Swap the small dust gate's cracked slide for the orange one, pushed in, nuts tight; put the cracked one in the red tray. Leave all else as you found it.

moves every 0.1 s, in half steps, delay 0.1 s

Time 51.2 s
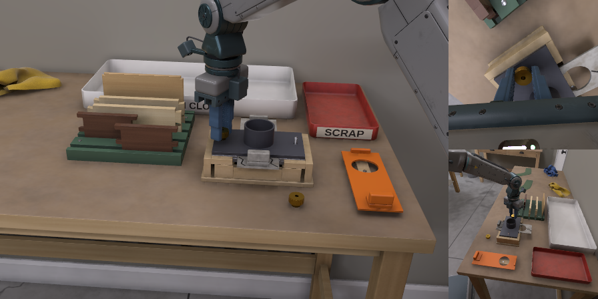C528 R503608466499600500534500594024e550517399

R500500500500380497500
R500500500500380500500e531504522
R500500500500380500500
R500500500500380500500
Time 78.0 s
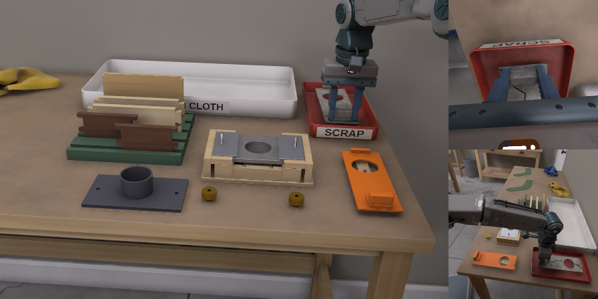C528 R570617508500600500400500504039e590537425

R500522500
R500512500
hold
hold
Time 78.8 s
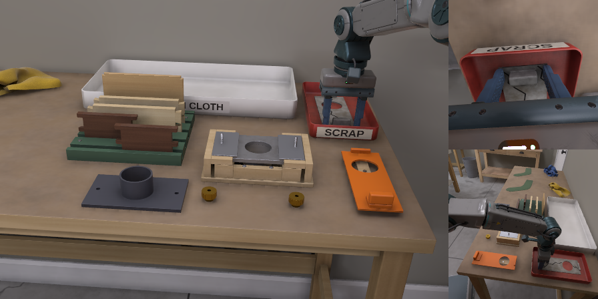C528 R570621508500600500400500504058e590539426

R500488500e506498498
R500470500e506492495
R500442500
R500414500
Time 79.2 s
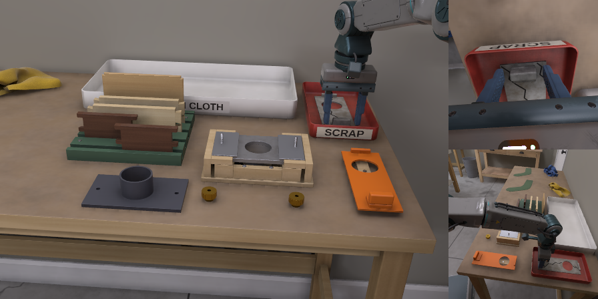C528 R570617508500600500400500504058e591538426

R499400486
R500402460
R502424429
R504458400
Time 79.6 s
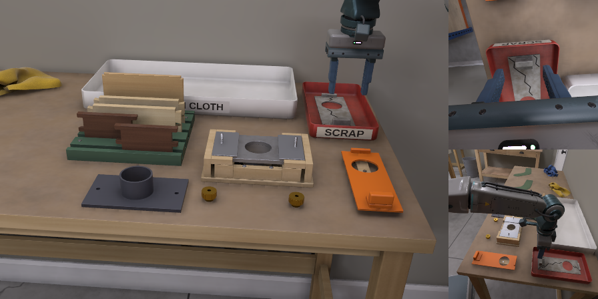C528 R570596503500600500400500504058e590529420

R503486383
R502496379
R502500379e511430407
R502500379498502501500e507438408
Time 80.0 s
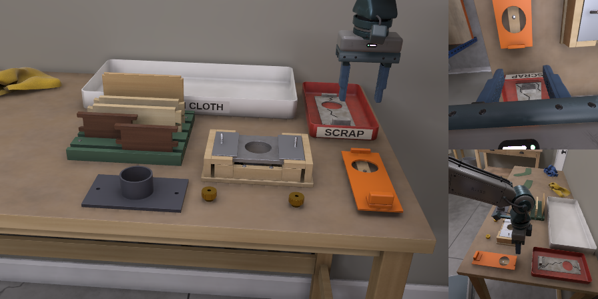C528 R570593474500600500400500504058e594505395

R502500379e497444405
R501500380e489452401
R502502379e484460400
R504504380
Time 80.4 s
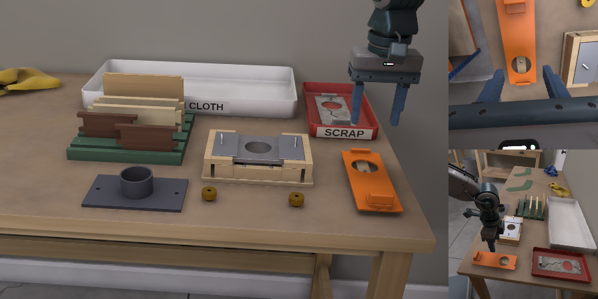C528 R571593451500600500400500505058e593496379

R502522394
R501554417
R500568450
R499558478
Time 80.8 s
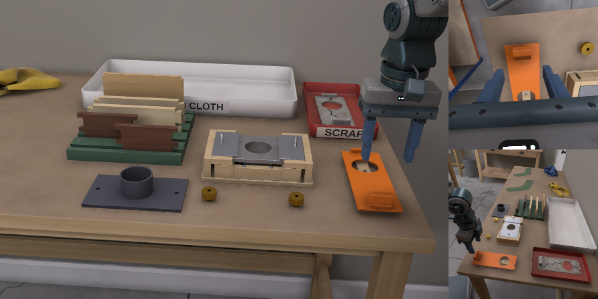C528 R571603430500600500400500505058e589491363

R499538496
R500516500
hold
hold
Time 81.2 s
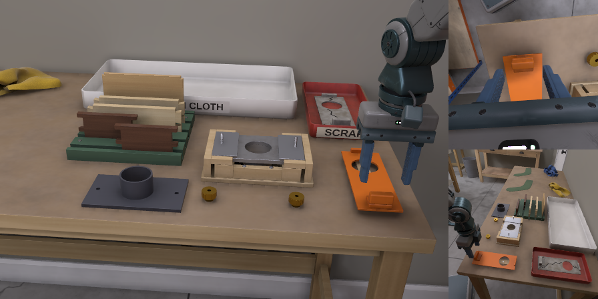C528 R571608429500600500400500505058e590492366

R500500500
R500502500
R500514500500502500500
R501528502
R502536499
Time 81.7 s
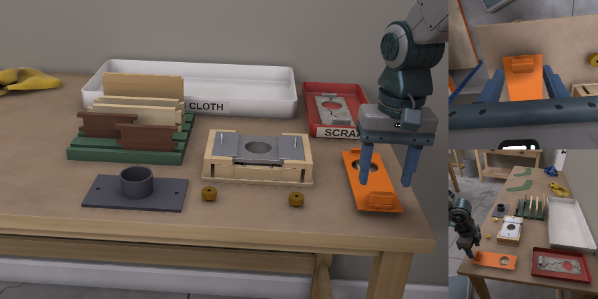C528 R571610429500600500400500506058e590492367

R502538499
R500536500
R500530500
R499518498
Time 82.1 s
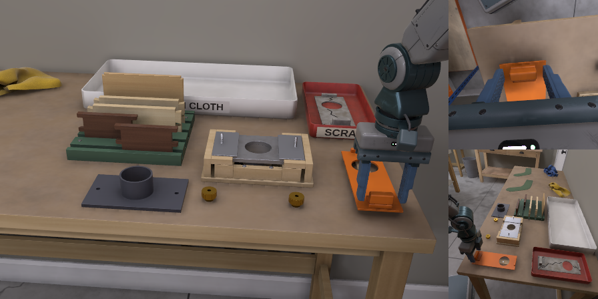C528 R571618429500600500400500506058e591494373

hold
hold
hold
R500500500500500500471
hold
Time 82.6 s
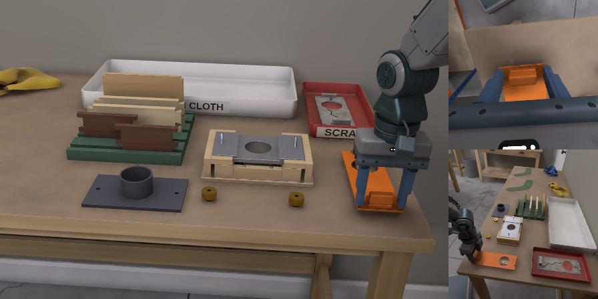C528 R571620429500600500400500506058e591495375

hold
hold
R501490502
R501472502
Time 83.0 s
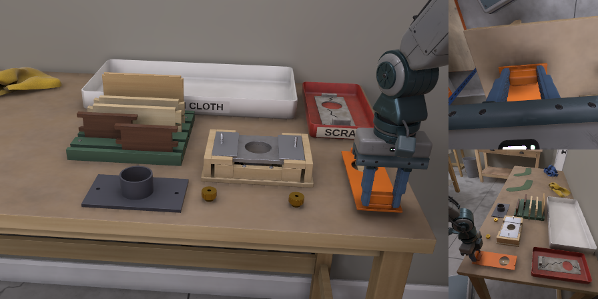C528 R571619429500600500400500506039e591495375

R498444501
R496416501502500499500
R474412509
R435430520
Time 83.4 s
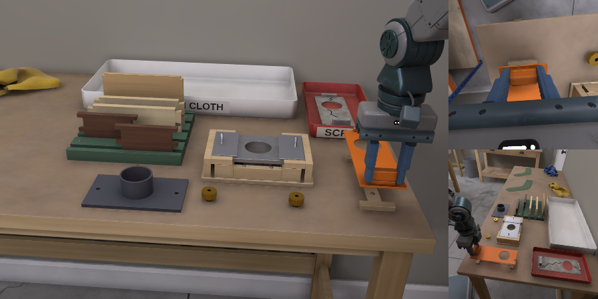C528 R570606430500600500400500506039e590492366

R401458534
R384482538
R380496539e487524577
R378502540
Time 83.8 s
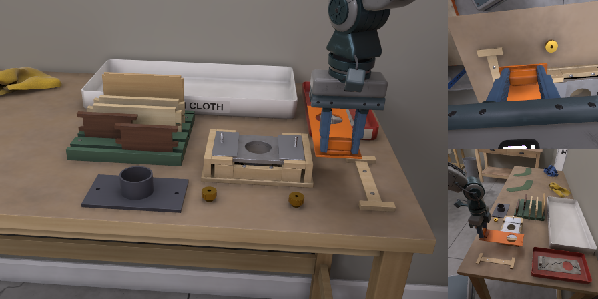C528 R549598437501600500400501506039e586493369

R383504540
R387510536
R413520527
R452534516
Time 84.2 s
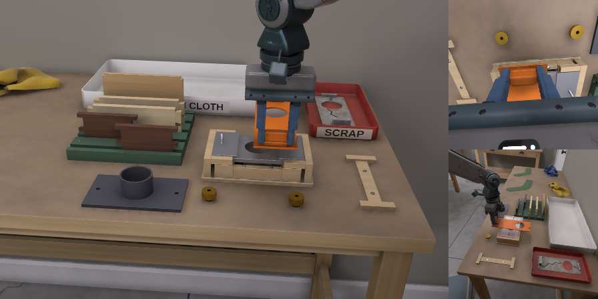C528 R524599445501600500400501506039e579500387

R482532506
hold
hold
hold
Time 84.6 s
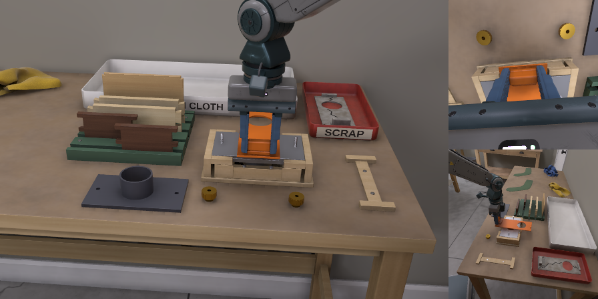C528 R520604446501600500400501506039e575504392

hold
R497512500502498509500
R497524500501498514500
R500524500500500513500
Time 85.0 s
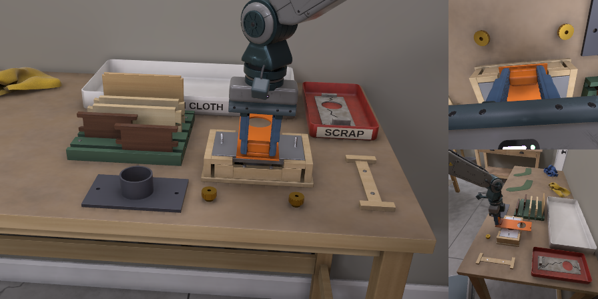C528 R520607446495600500400495505039e577504393

R499518498
R500510497
R503504500
R506502501
